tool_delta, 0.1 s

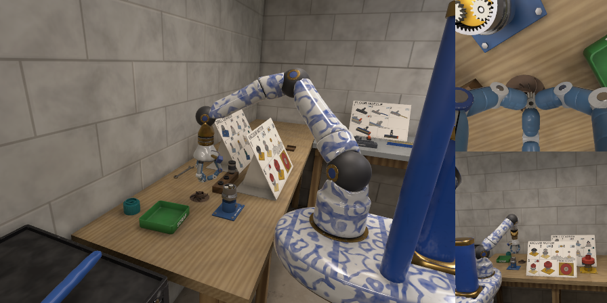R -71 446 949, 0 100 1, -99 0 -13, 11, tips 0 -13 132, 12 7 132, -12 6 133. Base. Camera 1416, 1 32 95, 100 -3 0

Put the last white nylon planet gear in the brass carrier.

R528457489501501500489t500504497i494497496m506496496
